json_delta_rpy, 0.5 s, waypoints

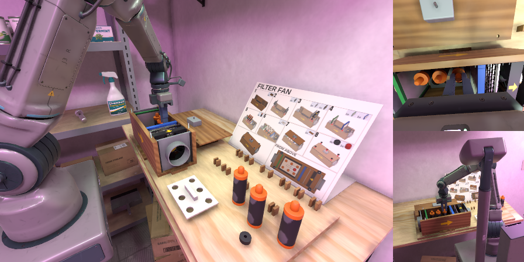R 455 207 144, 0 0 -100, -4 -100 0, 15. Base. Camera 211 -458 416, 46 78 -42, 85 -53 -4

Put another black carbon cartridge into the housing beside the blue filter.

{"arm": {"position": {"x": 0.1, "y": 0.1, "z": -0.1}, "rotation": {"roll": -0.1, "pitch": 0.1, "yaw": 0.0}, "grip": 0.29}}
